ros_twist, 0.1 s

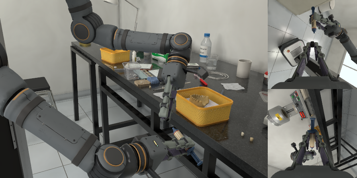R 503 32 69, 56 80 -21, -44 8 -90, 16. L 434 119 114, -4 -72 -70, -20 -68 71, 12. Camera 566 -538 440, -30 88 -36, 95 32 -1

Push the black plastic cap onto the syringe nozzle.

right_twist: {linear: {x: 0.000, y: 0.000, z: 0.000}, angular: {x: 0.00, y: 0.00, z: 0.00}}
right_gripper: {position: 0.000}
left_twist: {linear: {x: 0.001, y: -0.011, z: 0.002}, angular: {x: -0.03, y: 0.02, z: 0.06}}
left_gripper: {position: 0.000}
